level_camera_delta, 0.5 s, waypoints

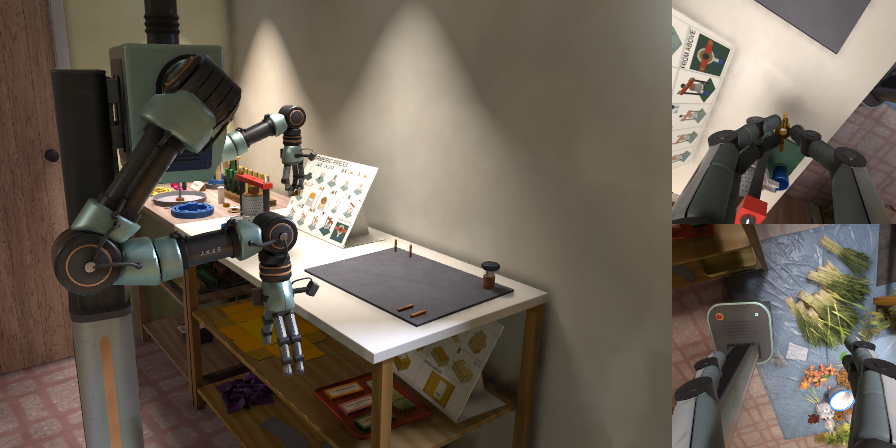R -105 528 990, 3 100 -5, 43 -6 -90, 126, tips 0 -75 146, 12 74 147, -12 74 147. L -135 390 1804, 0 100 0, -46 0 -89, 9, tips 0 15 145, 12 -11 147, -12 -11 146. Base. Camera 1426, 0 27 96, 100 -1 0

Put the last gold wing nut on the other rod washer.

R500500500500500500500t500500500i500500500m500500500 L421441578500496500491t500493497i500505498m500504498 B500500500
